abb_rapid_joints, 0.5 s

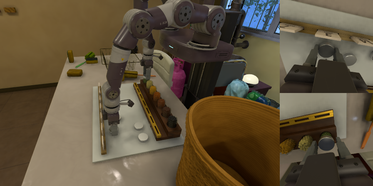R joints -25 33 60 111 0 -23 25, 216 -117 110, 0 0 -100, 0 -100 0, 59. L joints 9 81 9 73 1 17 -10, 486 256 23, 0 0 -100, 0 -100 0, 48. Torso joints 981. Base. Camera 512 809 582, -22 -81 -54, -97 24 3
T_ROB_R: MoveAbsJ [-24.8,32.9,59.5,110.6,0.0,-23.2,24.7], vmax, fine, tool0;
T_ROB_R: g_MoveTo 59.1;
T_ROB_L: MoveAbsJ [9.0,80.7,9.0,73.3,0.8,16.8,-9.8], vmax, fine, tool0;
T_ROB_L: g_MoveTo 47.5;
Set_torso [981.0];
Set_base [0.0,0.0,0.0];

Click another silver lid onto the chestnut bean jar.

T_ROB_R: MoveAbsJ [-24.8,28.1,57.0,114.7,0.1,-20.0,24.7], vmax, fine, tool0;
T_ROB_L: MoveAbsJ [8.8,73.8,10.6,79.8,-0.1,15.5,-8.7], vmax, fine, tool0;
T_ROB_L: g_MoveTo 37.6;
Set_base [-0.1,0.0,0.0];
